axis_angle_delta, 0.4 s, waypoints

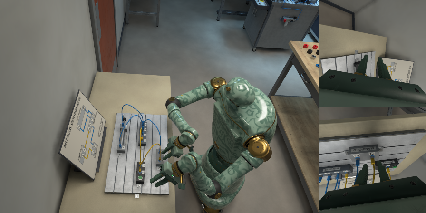R 552 49 106, 57 -8 -82, 13 99 0, 28. L 673 241 221, 74 -4 -67, 61 -38 70, 28. Base. Camera 891 710 1324, -26 -62 -74, -95 30 8

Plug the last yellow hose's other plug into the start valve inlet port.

right position: -4.9 0.7 10.6; rotation: 0.56 -0.29 -0.77 0.3
left position: 0.0 0.0 0.0
base: 0.0 0.0 0.0
